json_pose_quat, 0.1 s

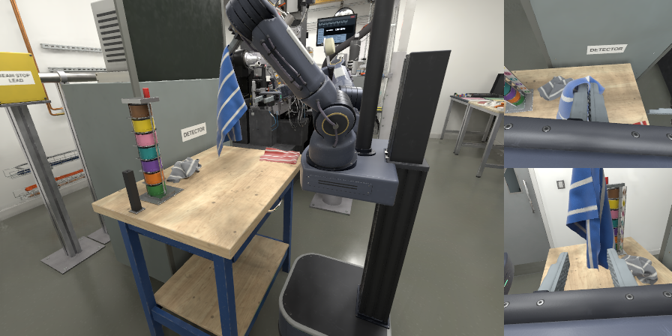R 457 -175 1131, 14 99 -9, 99 -14 0, 50. L 491 29 1340, 76 -14 -64, -18 -98 1, 2. Base. Camera -31 907 1247, 42 -83 -37, -90 -44 -3
{"right": {"position": [0.457, -0.175, 1.131], "rotation": [0.443, -0.558, -0.482, -0.510], "gripper": 0.050}, "left": {"position": [0.491, 0.029, 1.340], "rotation": [0.040, 0.902, -0.080, 0.423], "gripper": 0.002}, "base": [0.000, 0.000, 0.000]}

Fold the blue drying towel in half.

{"left": {"rotation": [0.040, 0.902, -0.079, 0.423], "gripper": 0.000}}
